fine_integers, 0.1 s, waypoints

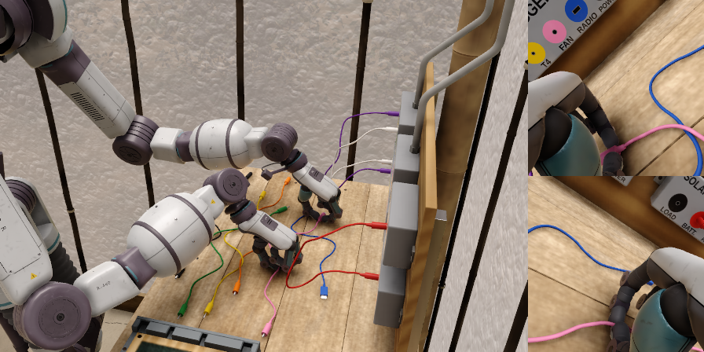R 624 -68 1, 5 -6 -100, 93 -37 7, 0, tips 24 51 132, 32 64 135, 9 56 79. L 745 146 0, 10 7 -99, -92 39 -7, 0, tips 23 -43 133, 27 -70 135, 9 -56 78. Base. Camera 602 -1046 872, -1 85 -52, 100 2 0
62440,-6809,114,25380,17236,138,0,2428,5073,13238,3174,6383,13496,861,5556,7888,74510,14570,13,-16701,25136,47,0,2338,-4335,13263,2719,-6989,13523,876,-5563,7817,0,0,0

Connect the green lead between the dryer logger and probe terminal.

62440,-6752,240,25231,17413,186,4,2580,6107,12684,2952,5368,12861,861,5526,7913,74521,14560,-50,-16705,25151,67,0,2539,-5189,12910,2868,-6243,13068,874,-5565,7807,18,-4,0
